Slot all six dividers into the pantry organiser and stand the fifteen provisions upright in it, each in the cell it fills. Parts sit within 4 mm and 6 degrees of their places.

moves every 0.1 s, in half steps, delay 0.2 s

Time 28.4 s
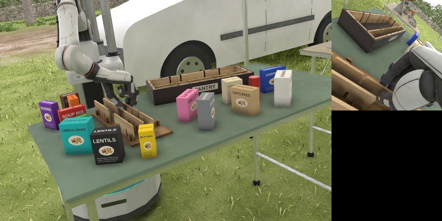C520 R447607562512599507586486549001t521556676i534578678m509578678r486559580l469559573e397506629

R504470504496500507500
R500474503
R499482501
R499488501
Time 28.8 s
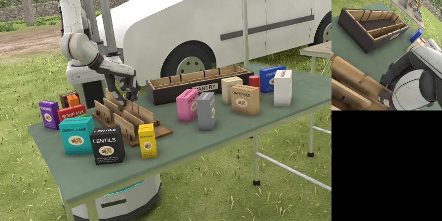C520 R448602563507600504587492549001t521556676i534578678m509578678r486560580l469559572e398501632

R499494501
hold
hold
R499490501
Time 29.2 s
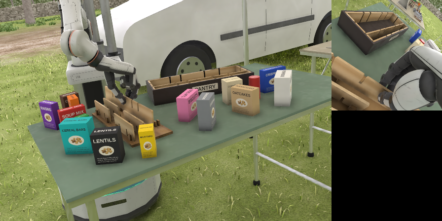C520 R448601562507600504587492549001t521556676i534578678m509578678r486560580l469559572e398500633

R500478500
R504454502500502500500
R513436505500506500500
R532430508499516501500
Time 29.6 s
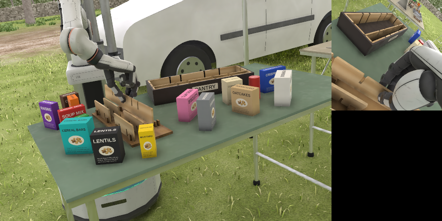C520 R449596562507600504587492549001t521556676i534578678m509578678r486560580l469559572e398499634

R556438510499528501500
R579452516499538501500
R593464522497544500500
R597474527497546500500
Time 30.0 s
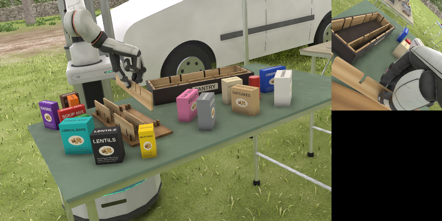C520 R460584564506600502595493531001t521556676i534578678m509578678r486560580l469559572e400488642

R595482534496546498500
R592490539494544497500
R587494545494542497500
R581496550494542497500
